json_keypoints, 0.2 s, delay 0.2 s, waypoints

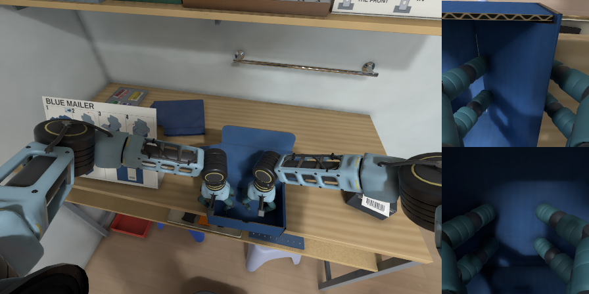R 451 -32 848, 0 0 -100, -6 100 0, 35, tips 19 -25 131, 19 26 131, -19 26 131, -19 -25 131. L 416 102 874, 6 0 -100, -7 100 -1, 43, tips 19 28 131, 19 -30 131, -19 -30 131, -19 29 131. Base. Camera 126 19 1496, 64 16 -75, 24 -97 0
{"right": {"points": [450.2, -32.6, 967.6, 452.2, -59.5, 847.5, 448.8, -5.0, 847.7], "thumb": [18.6, -24.9, 131.0], "index": [18.6, 25.9, 131.1], "middle": [-18.6, 25.8, 130.8], "ring": [-18.6, -24.9, 131.0]}, "left": {"points": [409.3, 102.8, 993.4, 414.0, 133.7, 873.4, 418.2, 71.3, 873.8], "thumb": [18.6, 28.4, 131.2], "index": [18.6, -30.4, 130.8], "middle": [-18.6, -29.6, 131.1], "ring": [-18.6, 29.0, 131.1]}, "base": [0.0, 0.0, 0.000]}

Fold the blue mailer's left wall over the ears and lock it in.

{"right": {"points": [449.9, -33.6, 959.3, 451.8, -62.4, 839.1, 448.1, -3.6, 839.4], "thumb": [17.8, -26.1, 131.8], "index": [18.6, 29.2, 132.0], "middle": [-18.6, 25.8, 130.3], "ring": [-18.6, -25.9, 131.0]}, "left": {"points": [413.0, 107.4, 989.2, 414.9, 138.6, 869.3, 419.1, 76.9, 869.2], "thumb": [18.7, 27.7, 131.3], "index": [18.6, -30.4, 131.9], "middle": [-18.6, -29.3, 131.1], "ring": [-18.6, 20.9, 131.1]}, "base": [0.0, 0.7, 0.000]}
